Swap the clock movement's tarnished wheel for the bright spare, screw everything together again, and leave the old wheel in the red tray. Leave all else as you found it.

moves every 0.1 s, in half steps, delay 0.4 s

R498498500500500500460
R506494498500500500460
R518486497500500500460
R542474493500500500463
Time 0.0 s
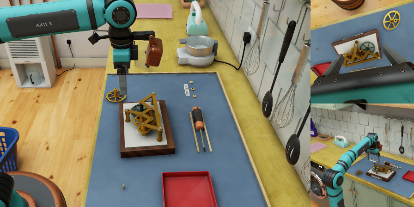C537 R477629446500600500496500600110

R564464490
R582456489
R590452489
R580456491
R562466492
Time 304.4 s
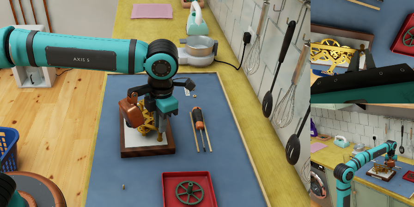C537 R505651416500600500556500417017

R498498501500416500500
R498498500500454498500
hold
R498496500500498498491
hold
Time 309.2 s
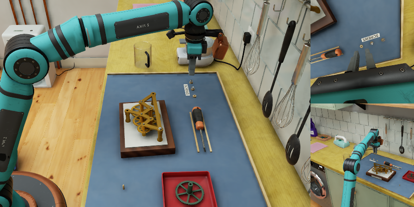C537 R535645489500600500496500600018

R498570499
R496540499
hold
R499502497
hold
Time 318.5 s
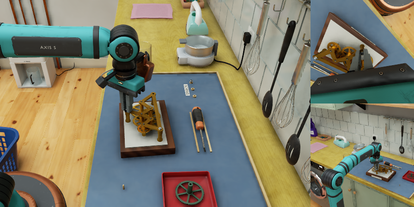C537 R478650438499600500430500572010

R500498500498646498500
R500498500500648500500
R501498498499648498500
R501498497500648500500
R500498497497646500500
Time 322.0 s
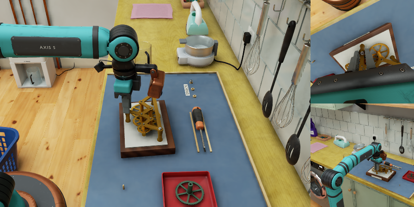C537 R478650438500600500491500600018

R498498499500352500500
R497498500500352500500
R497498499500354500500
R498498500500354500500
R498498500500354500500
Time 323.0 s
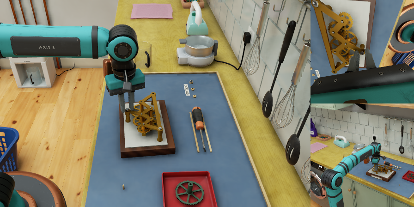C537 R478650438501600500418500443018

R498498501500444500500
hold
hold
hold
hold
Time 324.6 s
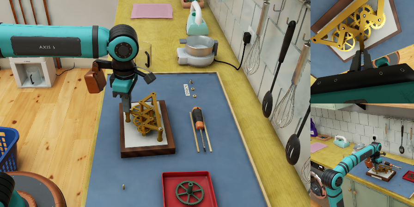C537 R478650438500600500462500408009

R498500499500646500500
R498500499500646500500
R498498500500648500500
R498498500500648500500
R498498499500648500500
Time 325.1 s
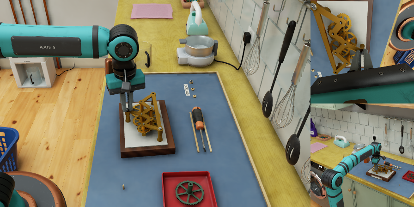C537 R478650438500600500403500476009

R497500499499646498500
R497500500499646498500
R498500499498646499500
R498500499500646500500
R498500500500646500500
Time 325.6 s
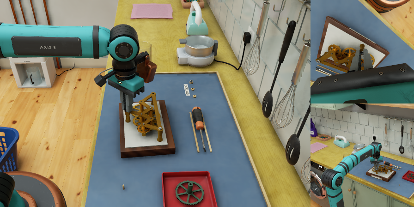C537 R478650438500600500438499579009

R498500500500646500500
R498500498498646500500
R497500499498646501500
R497500499498648501500
R497500500500648500500
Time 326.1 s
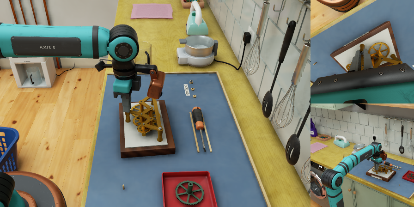C537 R478650438500600501537499593009

R498500499500648500500
R498500499500646500500
R498500500500646502500
R498500500500646502500
R498500499500646500500
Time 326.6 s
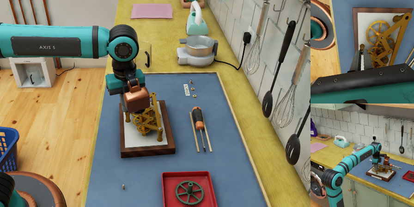C537 R478650438500600501599500514009

R497500499500646500500
R497500500500622500508
R498500499499578502500
R498500499
hold
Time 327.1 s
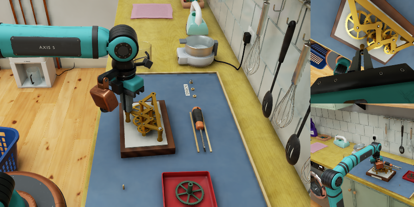C537 R478650438501600500563500422009

R498496499500476500500
R497496501502430501500
R498496499502388501500
R497498501500362500500
R498498499500354500500
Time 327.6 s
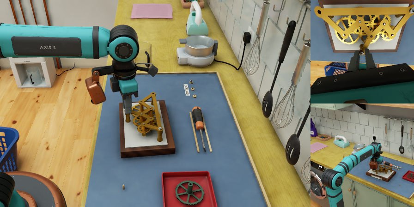C537 R478651438500600500533500405017

R497498500500352500500
R497498499500354500500
R498498501502354499500
R498498500502354498500
R498498500500354498500
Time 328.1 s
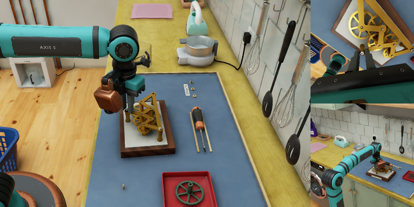C537 R478650438500600500595500468017

R498498499501354498500
R498498499500354500500
R497498500500352500500
R497498500500352500500
R497496499502352499500
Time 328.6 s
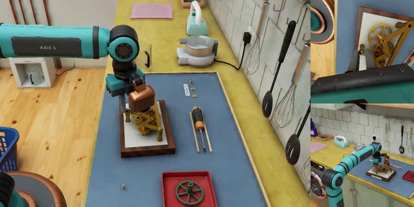C537 R478650438500600500575500566017

R498496498502354500500
R498498500500354500500
R498498500500354500500
R498498499500354500500
R498498499500354500500
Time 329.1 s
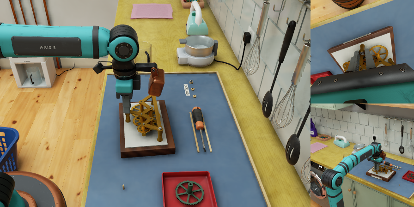C537 R478650438500600500480500598017

R499498499501354499500
R497498499502354499500
R498498501500354500500
R498498500500352500500
R500498500500352500500
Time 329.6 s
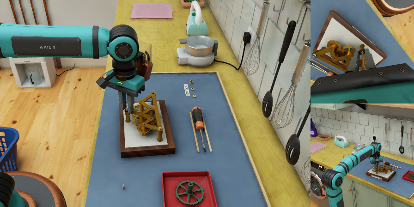C537 R478650438500600500405500533017

R498498499499352502500
R498498499499354502500
R497498500500354500500
R497498500500380500500
R497498499500422500500
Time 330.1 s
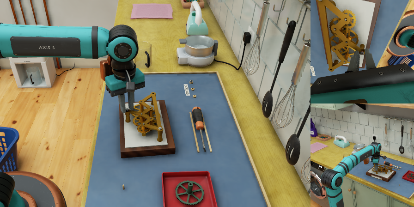C537 R478650438500600500425501434017

hold
hold
hold
R498496500
R498496500500502500491
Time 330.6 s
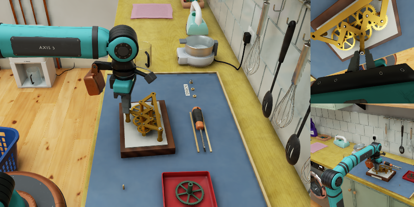C537 R478651438500600500490500401017

hold
hold
hold
R498498500500506500500
R498498500500546500500
R498500500500590500500
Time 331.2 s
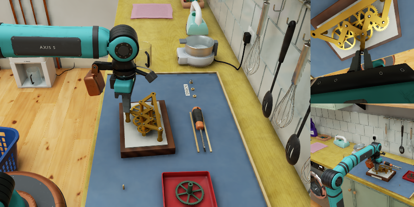C537 R478650438500600500490500401010

R498500498500628500500
R497500499500642500500
R497500499500646500500
R499500498500648500500
R498500499500648500500
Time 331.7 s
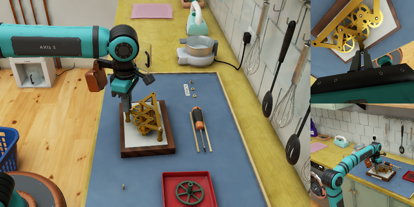C537 R478650438500600500453500412009

R498500499500648500500
R498500500500646500500
R498500498500646500500
R498500498500646498500
R497500499499646498500
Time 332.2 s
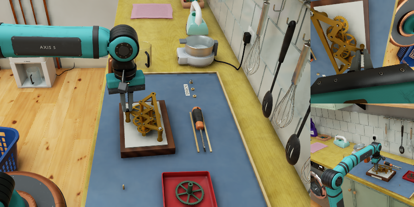C537 R478650438500600500400500497009

R497500499499646498500
R499500499500646500500
R498500499500648500500
R498500499500648500500
R498500500500648500500
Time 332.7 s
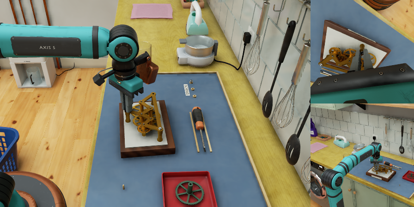C537 R478650438500600500446500584009

R498500500498646500500
R498500499498646501500
R497500499498646501500
R497500500500646500500
R497500500500646500500
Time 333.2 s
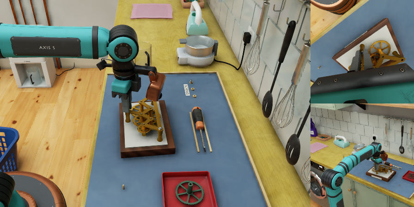C537 R478650438500600501547499588009

R498500499500646500500
R498500499500646500500
R498500500500648500500
R498500500500648500500
R497500499500648500500
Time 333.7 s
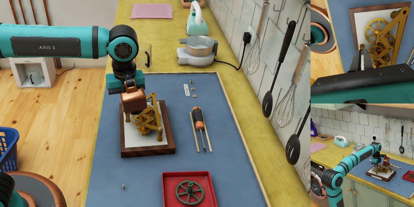C537 R478650438500600500600500505009

R497500499501638502508
R499500499501600501500
R498498499502546501500
R498496499500472500500
R497496501500412500500
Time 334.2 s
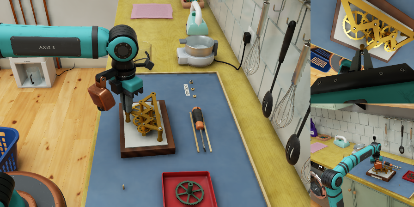C537 R478650438501600500562499422013

R497498501500372500500
R497498501500358500500
R499498499500354500500
R497498500500354500500
R498498501499352498500
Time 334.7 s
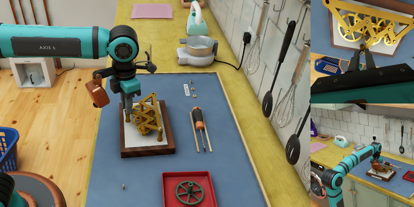C537 R478651438500600500566500425017

R498498500500352498500
R498498500500352498500
R498498500500354500500
R498498499500354500500
R498498499500354500500
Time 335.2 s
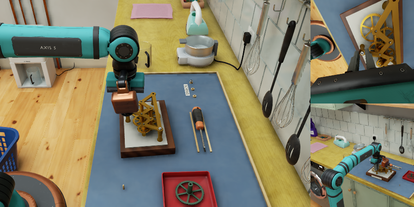C537 R478651438500600500600500509017

R499496499501354499500
R497498499502354499500
R498498501500354500500
R498498500500354500500
R498498500500354500500
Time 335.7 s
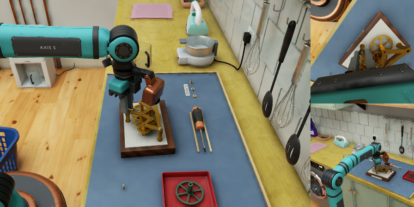C537 R478651438500600500532500595017

R498498499500352500500
R498498499500352500500
R498498499500352500500
R499498498501354502500
R497498499501354502500
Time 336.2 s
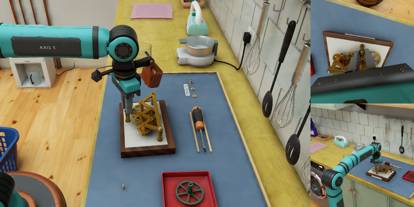C537 R478651438500600500434500575017

R498496500500354500500
R498496500500354500500
R498496500500354500500
R498498499500354500500
R498500499500354500500
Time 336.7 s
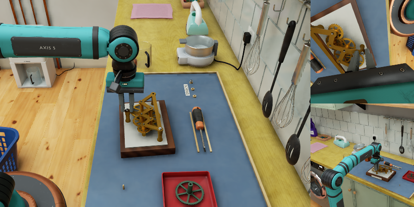C537 R478651438500600500402500481017

R497498500500360500500
R498498501500400500500
R498498501500444500500
hold
hold
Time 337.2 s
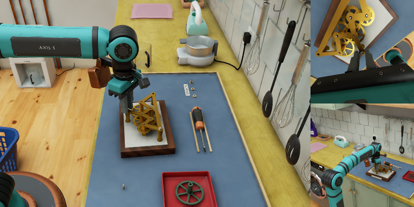C537 R478651438500600500466500406017

hold
hold
R498498500500502500491
hold
hold
hold
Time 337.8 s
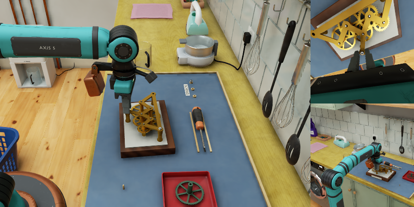C537 R478651438500600500490500400017

R498498500500524500500
R498498500500568500500
R498498500500612500500
R498498498500636500500
R497498499500644500500
R499498498500646500500
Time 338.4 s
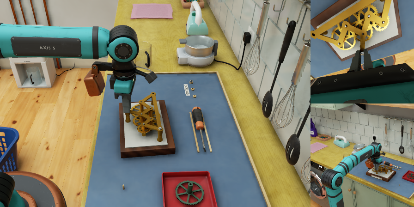C537 R478651438500600500484500401010

R499496499500648500500
R498496499500648500500
R498496499500648500500
R498496500500646500500
R498496500500646498500
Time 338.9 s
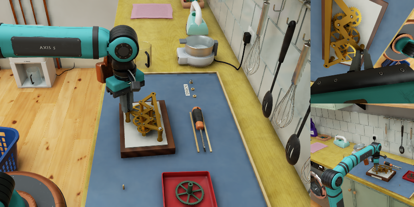C537 R478651438500600500415500447010

R498496499499646498500
R497496499499646498500
R497496500500646500500
R498496499500646500500
R498496499500648500500
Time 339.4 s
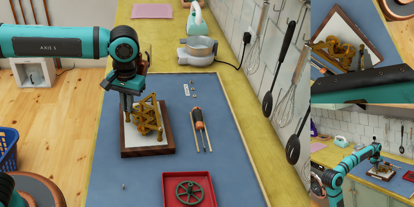C537 R478651438499600500412499547010

R498496500498648500500
R498496500498648500500
R498496500498646500500
R497496499500646500500
R497496499500646500500
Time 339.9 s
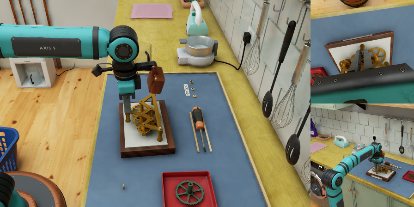C537 R478651438500600501506499600010

R497496500500646500500
R498496499500646500500
R498496499500646500500
R498496500500648500500
R498496500500648502500
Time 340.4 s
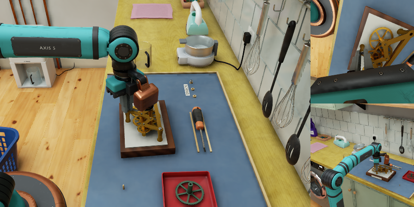C537 R478651438500600500590500545010

R498496501501648502500
R498496501501646502500
R497496500500620500508
R498496499500576500500
R498496499500534500500
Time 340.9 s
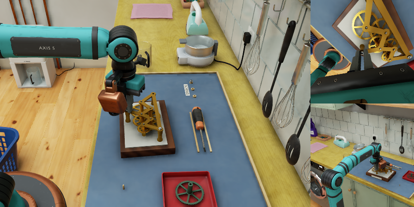C537 R478651438501600500589500454010

hold
R498498499500476500500
R498498499500430500500
R498498499500388500500
R497498501500364500500
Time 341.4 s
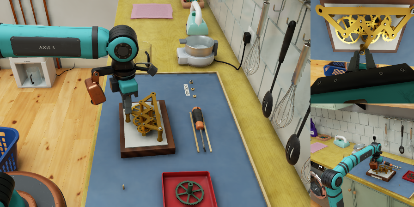C537 R478651438500600500534500406018

R497498500500356500500
R497498500500354500500
R497498499500352500500
R498498501500352500500
R498498500500352498500
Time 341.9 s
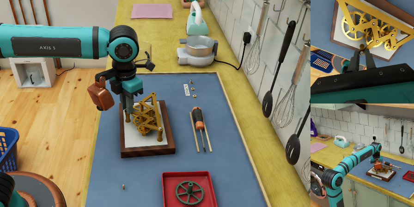C537 R478651438500600500574500432018

R498498500500354498500
R498498499501354498500
R498496499500354500500
R498498499500354500500
R497498500500354500500
